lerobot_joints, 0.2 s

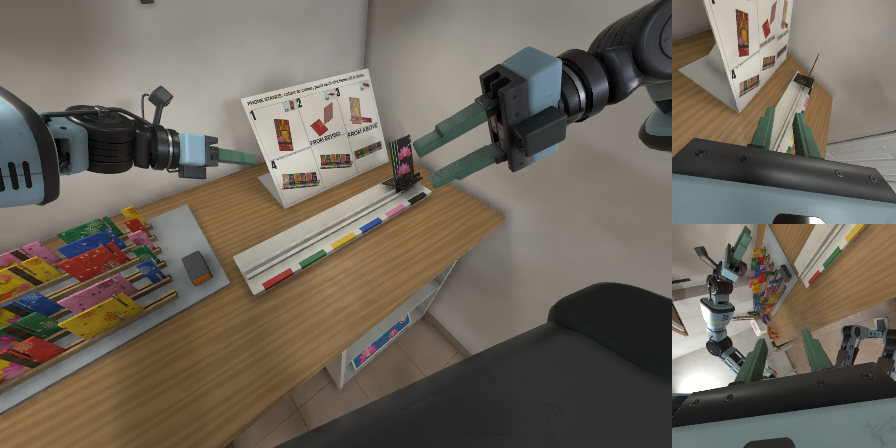R joints 115 84 -64 127 133 -60 56, 395 -227 337, 21 80 -55, -12 -54 -83, 48. L joints 140 19 -131 75 13 27 -58, 663 -4 231, 29 -82 -49, -77 -50 39, 26. Torso joints 403. Base. Camera 190 -27 508, 64 -23 -73, -34 -94 0
{"right_j1.pos": 115.1, "right_j2.pos": 83.9, "right_j3.pos": -64.4, "right_j4.pos": 127.0, "right_j5.pos": 133.2, "right_j6.pos": -59.7, "right_j7.pos": 55.6, "right_grip.pos": 44, "left_j1.pos": 139.6, "left_j2.pos": 18.7, "left_j3.pos": -131.0, "left_j4.pos": 74.7, "left_j5.pos": 13.2, "left_j6.pos": 27.1, "left_j7.pos": -57.7, "left_grip.pos": 24, "t1.pos": 403.3, "forward.pos": 0.0, "left.pos": 0.0, "turn_left.pos": 0.0}

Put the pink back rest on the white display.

{"right_j1.pos": 115.0, "right_j2.pos": 84.2, "right_j3.pos": -64.4, "right_j4.pos": 127.0, "right_j5.pos": 133.3, "right_j6.pos": -59.6, "right_j7.pos": 55.4, "right_grip.pos": 44, "left_j1.pos": 139.7, "left_j2.pos": 18.5, "left_j3.pos": -131.1, "left_j4.pos": 74.7, "left_j5.pos": 13.2, "left_j6.pos": 27.0, "left_j7.pos": -57.6, "left_grip.pos": 24, "t1.pos": 403.3, "forward.pos": -29.8, "left.pos": 22.6, "turn_left.pos": 6.5}
